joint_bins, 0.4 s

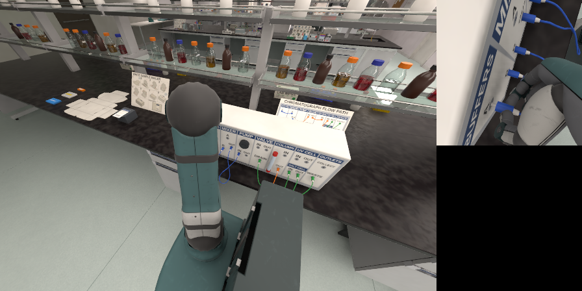R joints 64 11 123 22 142, 290 -453 993, 67 -52 -54, -59 8 -80, 1, tips 17 34 106, 19 56 108, 7 45 63. Torso joints 606. Base. Head -66 46. Camera -27 100 1559, 29 -64 -72, -91 -41 0

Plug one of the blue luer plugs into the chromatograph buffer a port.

129 131 123 129 126 0 128 128 128 128 128 128 128 128 128 128 128 128 128 128 128
